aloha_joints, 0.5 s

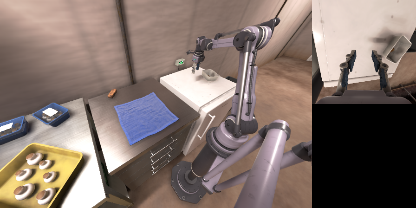R joints 39 31 107 -10 77 -36, 428 -407 125, 6 -28 -96, -5 -96 27, 46. Camera 59 422 521, 52 -51 -69, -70 -72 0
[0.689, 0.545, 1.868, -0.182, 1.349, -0.626, 0.43]

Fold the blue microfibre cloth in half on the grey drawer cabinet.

[0.484, 0.511, 1.905, -0.166, 1.472, -0.117, 0.43]
